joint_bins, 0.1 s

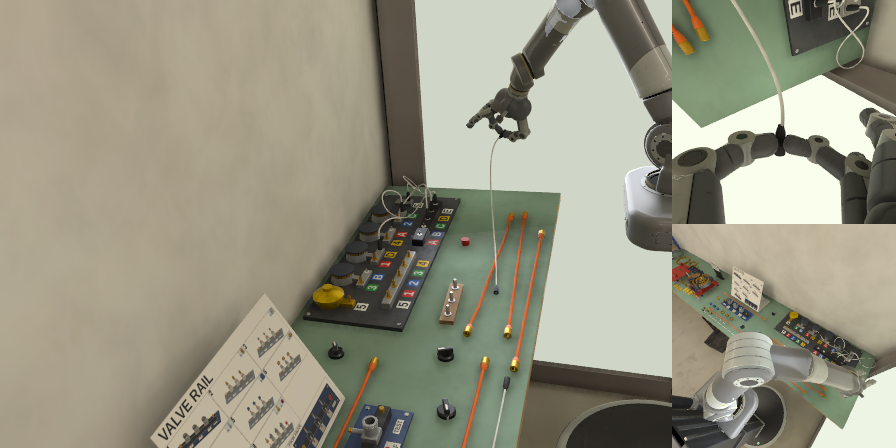R joints 34 27 -14 109 7 17 -38, 500 -477 250, 31 -39 -87, 86 -28 43, 5, tips 0 -19 158, 30 95 176, 0 9 160, -30 95 176. Torso joints 878. Base. Camera 273 1548 1019, 33 -82 -46, -94 -32 -12

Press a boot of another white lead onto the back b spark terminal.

108 123 114 132 130 123 151 0 128 128 128 128 128 128 128 128 128 128 128 128 128 128 128 128
